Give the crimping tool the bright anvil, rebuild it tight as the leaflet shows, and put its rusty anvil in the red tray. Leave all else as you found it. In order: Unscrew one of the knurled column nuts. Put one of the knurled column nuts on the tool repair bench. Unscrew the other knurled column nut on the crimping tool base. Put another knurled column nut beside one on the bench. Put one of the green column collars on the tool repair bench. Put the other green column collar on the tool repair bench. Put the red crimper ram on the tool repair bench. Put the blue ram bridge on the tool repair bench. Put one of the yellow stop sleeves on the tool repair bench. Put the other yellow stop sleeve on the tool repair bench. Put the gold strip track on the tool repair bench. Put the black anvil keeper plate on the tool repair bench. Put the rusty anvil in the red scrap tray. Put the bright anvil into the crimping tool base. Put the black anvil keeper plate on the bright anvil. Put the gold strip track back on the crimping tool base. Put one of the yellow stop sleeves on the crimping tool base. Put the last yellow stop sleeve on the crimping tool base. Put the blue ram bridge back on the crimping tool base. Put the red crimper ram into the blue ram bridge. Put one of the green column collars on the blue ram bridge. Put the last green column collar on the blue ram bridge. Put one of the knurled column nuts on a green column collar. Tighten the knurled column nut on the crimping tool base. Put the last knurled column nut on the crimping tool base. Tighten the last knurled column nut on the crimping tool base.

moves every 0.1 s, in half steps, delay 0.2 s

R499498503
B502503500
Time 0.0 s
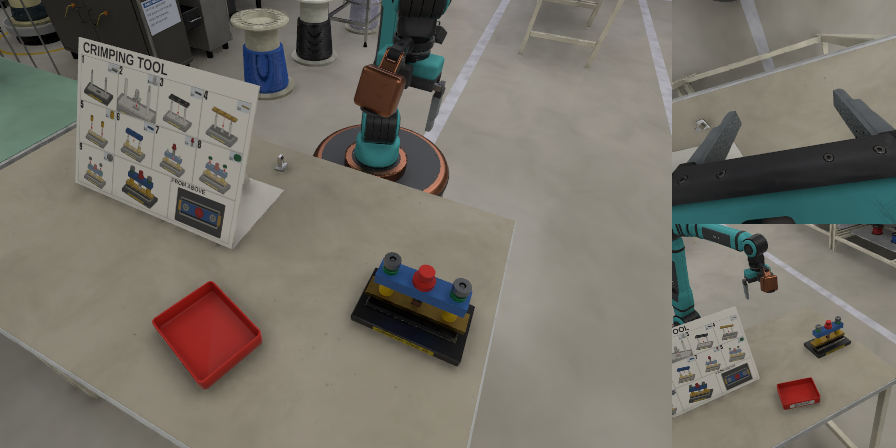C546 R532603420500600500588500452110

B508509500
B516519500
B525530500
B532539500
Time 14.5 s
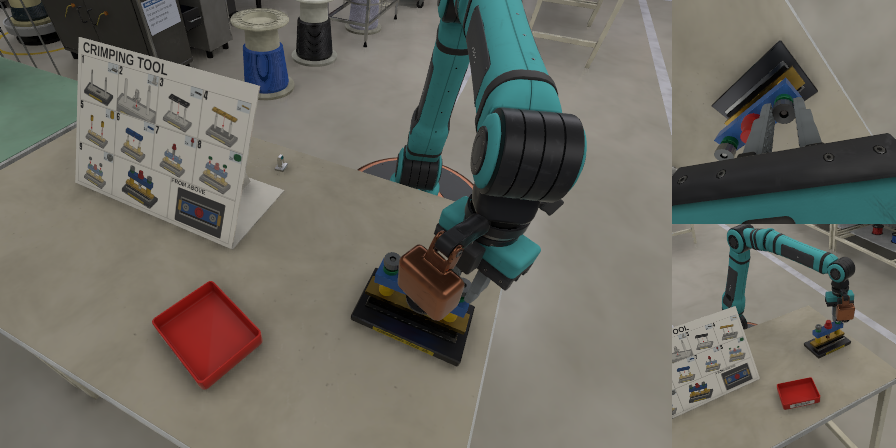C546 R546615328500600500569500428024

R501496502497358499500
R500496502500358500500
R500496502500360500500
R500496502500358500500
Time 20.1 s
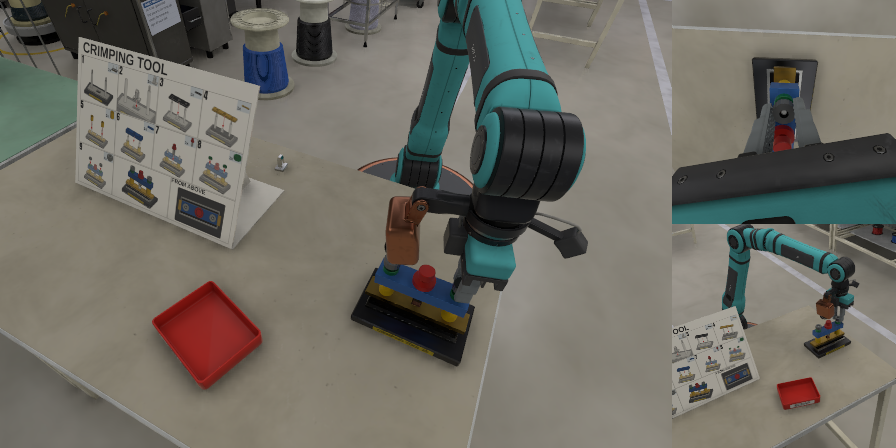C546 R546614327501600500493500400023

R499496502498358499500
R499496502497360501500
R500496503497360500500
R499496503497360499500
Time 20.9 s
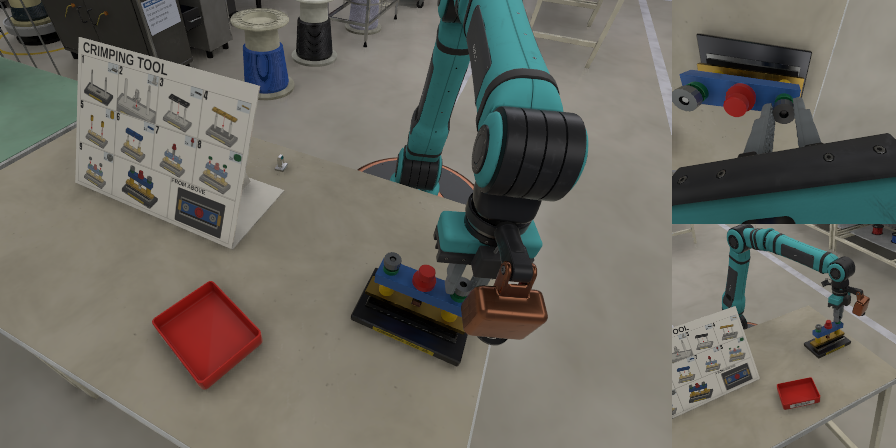C546 R545614328500600500600500503023

R501496503498358499500
R500496503500358500500
R501496502500358500500
R501496502500360500500
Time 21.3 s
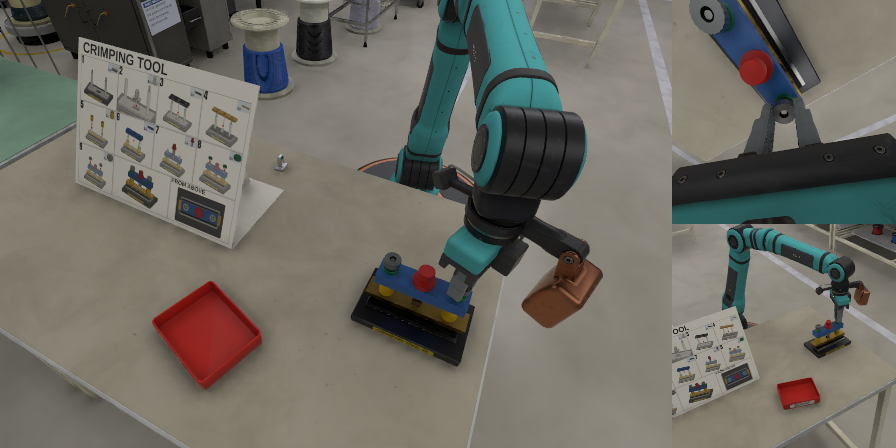C546 R545614328500600500564500577023

R501496502500360500500
R500496502500360500500
R500496502500358500500
R501496503500358500500
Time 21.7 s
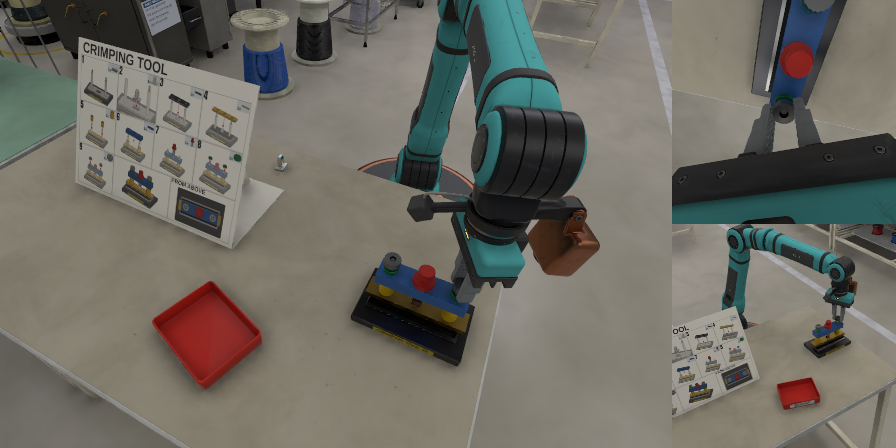C546 R545614327500600500487500599023

R501496503500366500500
R500496503500404500500
R499496503500458500513
R501498502500532500500
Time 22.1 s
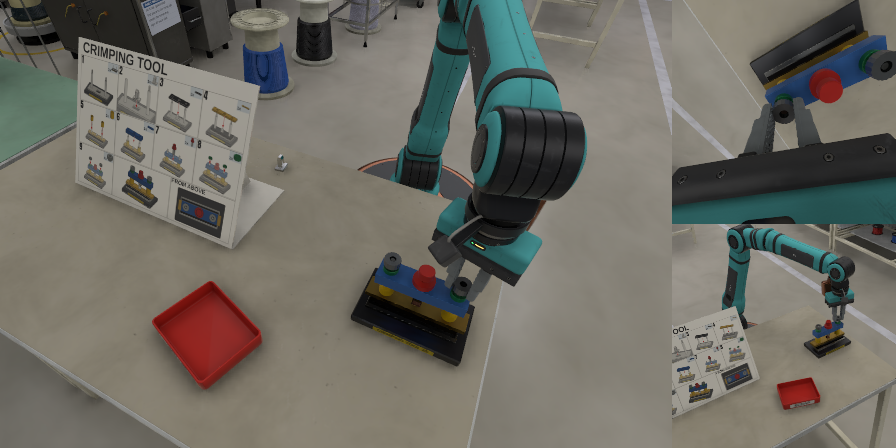C546 R545614327500600500418500557023

R501498502500590500500
R499498503500626500500
R498498504499640498500
R499496504499642499500
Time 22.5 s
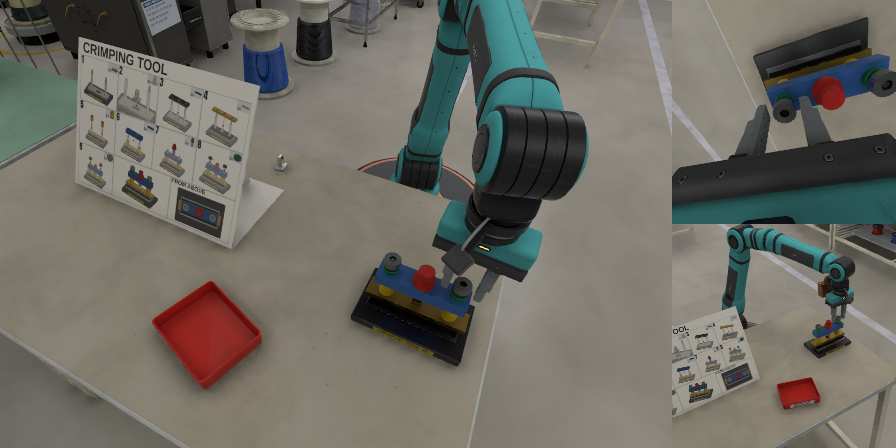C546 R546614327500600500417500556036

R500496504498642499500
R499496502501642498500
R500498502500642498500
R498498502500642498500
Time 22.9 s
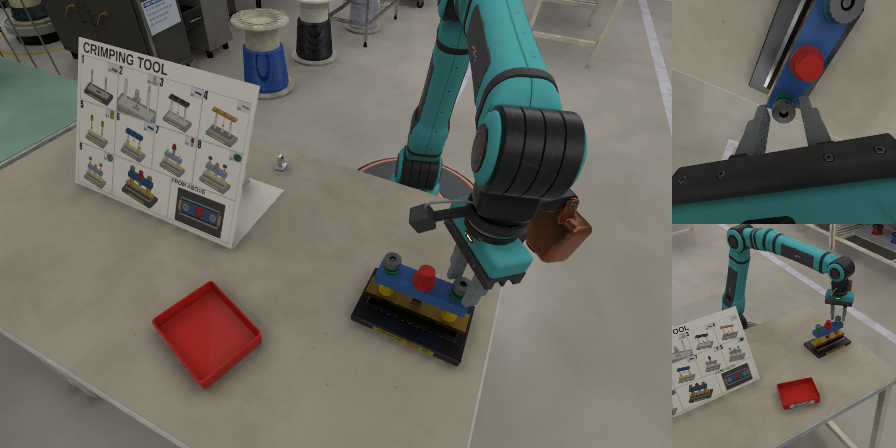C546 R546614328500600500486500599036

R499498502500640500500
R499496503500640500500
R500496503500640500500
R500498503500642500500
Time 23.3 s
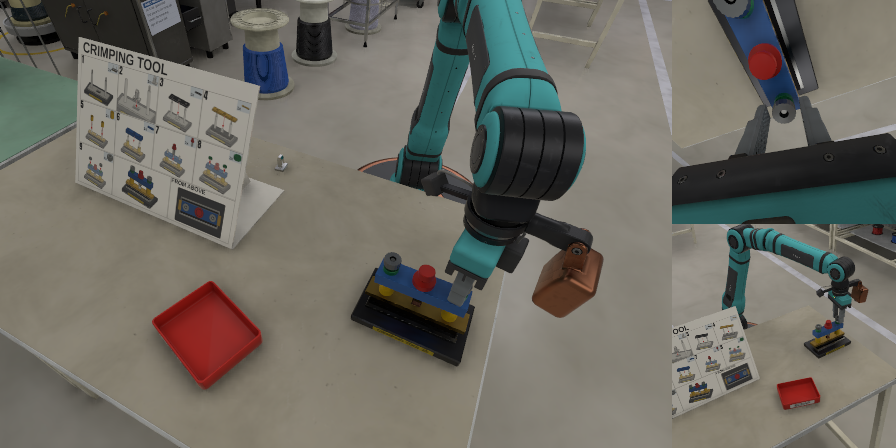C546 R546614327501600500564500577036

R500498504500642500500
R500498502500642500500
R500496502500642500500
R498496502500640500500
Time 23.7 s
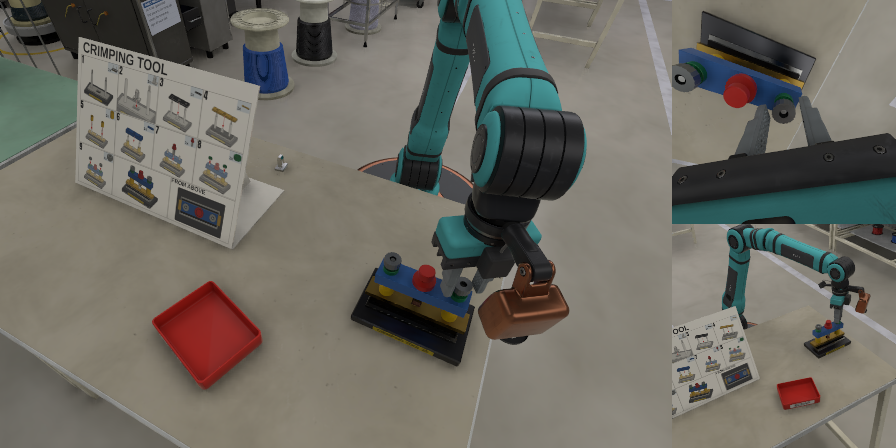C546 R546614327501600500600499504036

R499496503500640500500
R499498503500640500500
R500498503500642500500
R501498503501642498500
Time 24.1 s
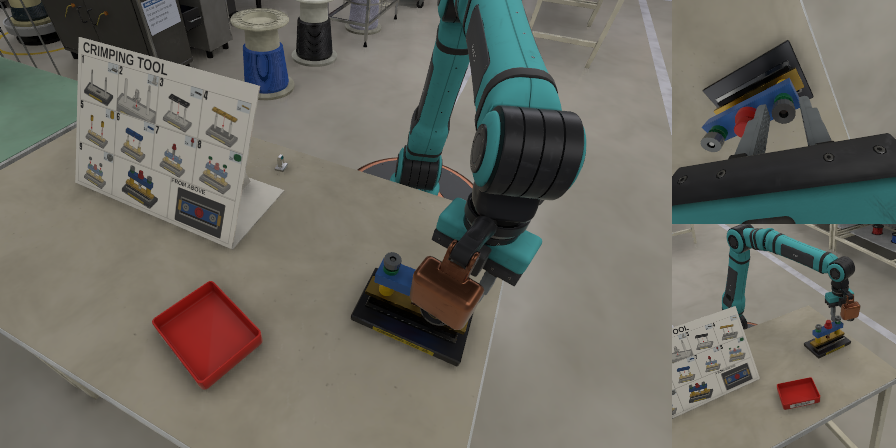C546 R545614327501600499570499428036

R499496504501642498500
R500496502502642498500
R498496502502642500500
R501498502502640499500
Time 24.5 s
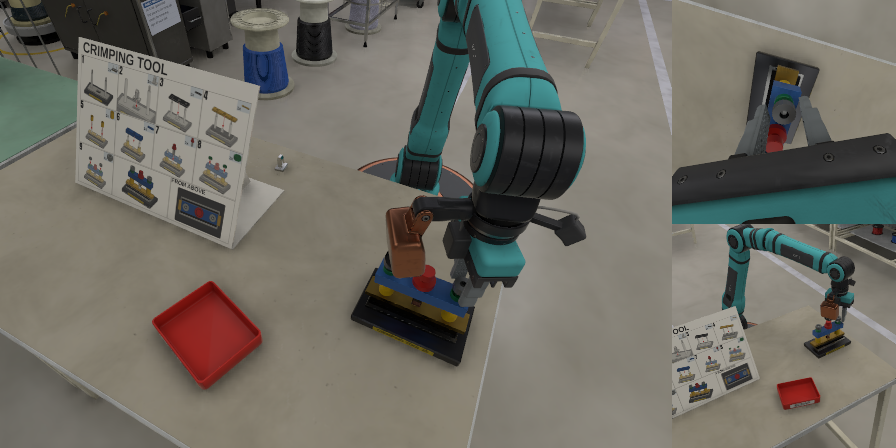C546 R546614327501600499493499400036

R499498503500632500500
R500498503500594500500
R499496502500550500500
hold
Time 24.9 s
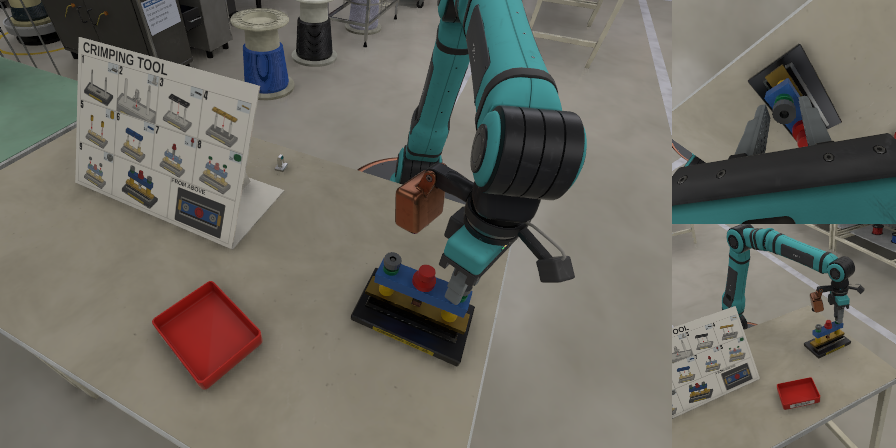C546 R546614327500600499422500438036

hold
hold
R500498504500454500464
R500498504500406500500
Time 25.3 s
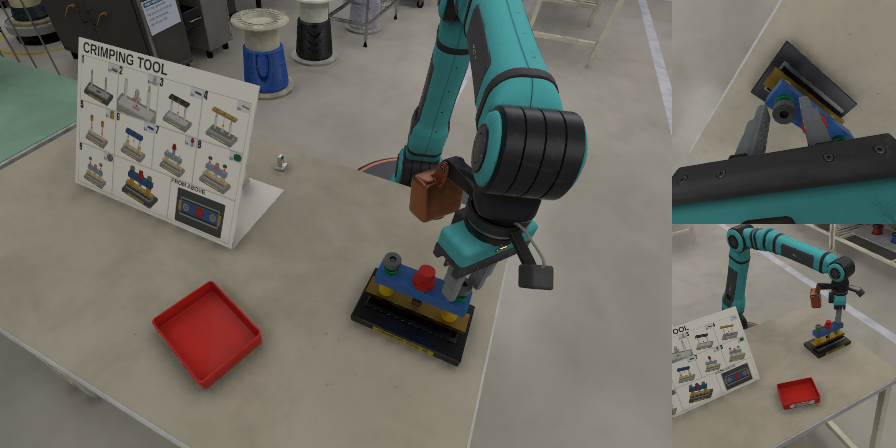C546 R546614327500600499410500456036

R500498504500368500500
R500496503500360500500
R500496503498358501500
R499496503498358501500
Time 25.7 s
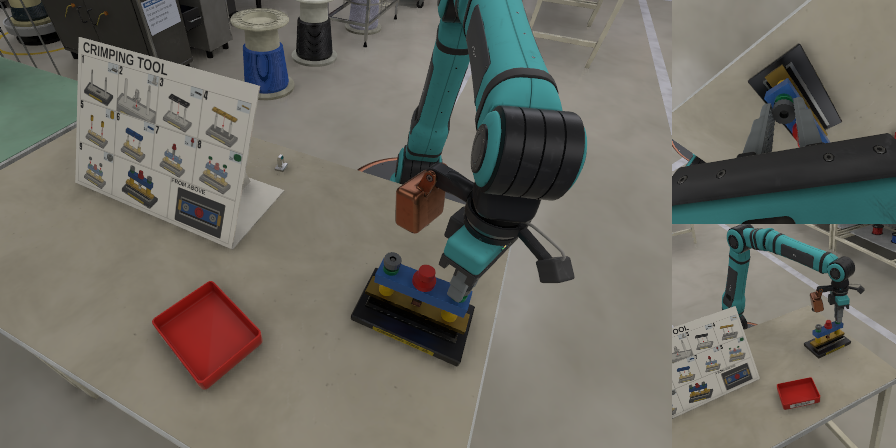C546 R546614327501600500435500424024

R499496502498358501500
R498496502498358500500
R500496502498358500500
R499496502498358499500
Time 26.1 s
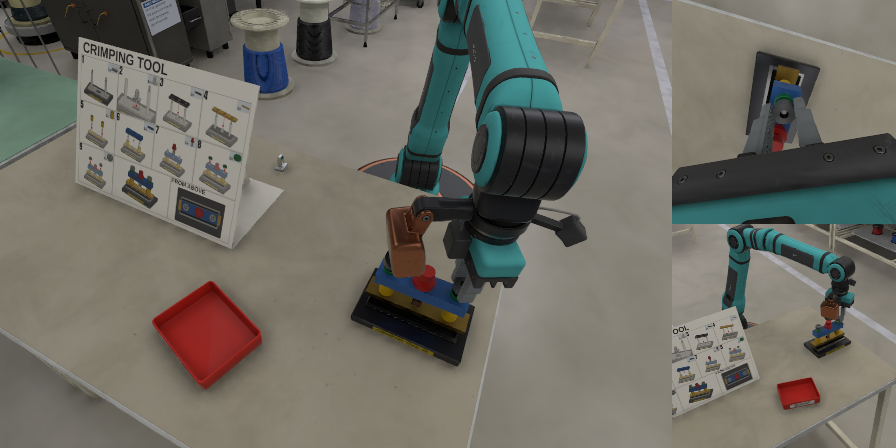C546 R546614327500600500514500401024

R499496502498358499500
R499496501497358500500
R499496503497360499500
R501496502497360499500
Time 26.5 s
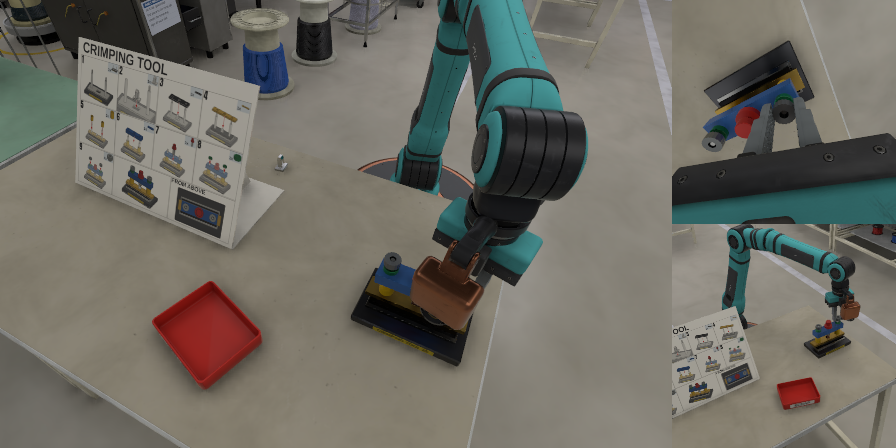C546 R546614328500600500583500444024

R500496502500360498500
R500496502500358500500
R500496502498358500500
R501496503498358499500
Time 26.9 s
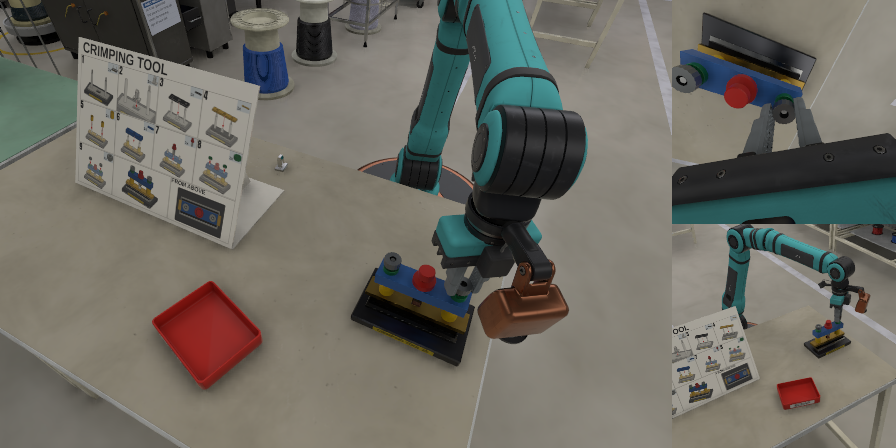C546 R545614328500600500597500524024

R502496501498358499500
R501496502500358500500
R501496502500358500500
R501496502500358500500
